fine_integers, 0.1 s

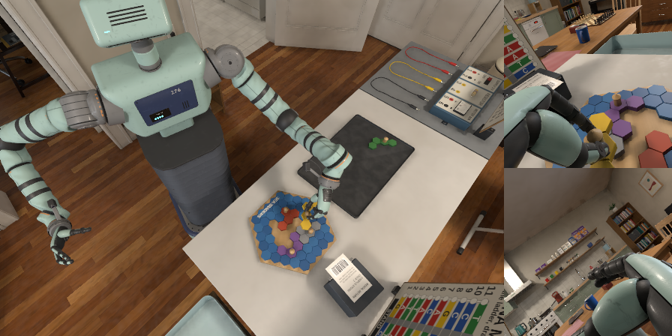R 336 -421 147, 58 80 13, 77 -59 22, 81, tips 13 -10 103, 18 89 104, 3 90 105. L 582 245 95, -13 -45 -88, -94 33 -3, 3, tips 14 -28 104, 13 -51 105, 6 -37 55. Base. Camera 795 -47 930, -47 22 -85, 48 87 -4
33580,-42146,14678,-14865,-9861,-19023,8060,1260,-1033,10330,1783,8897,10428,338,8961,10529,58213,24451,9518,15754,-22270,4238,329,1445,-2783,10443,1346,-5056,10541,581,-3688,5453,0,0,0

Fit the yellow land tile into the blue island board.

33573,-42156,14672,-14859,-9864,-19027,8060,1258,-1031,10331,1785,8896,10429,337,8961,10529,58069,22718,9662,13913,-23406,3798,0,1441,-3484,10342,1419,-4490,10379,576,-3688,5444,4,-21,0
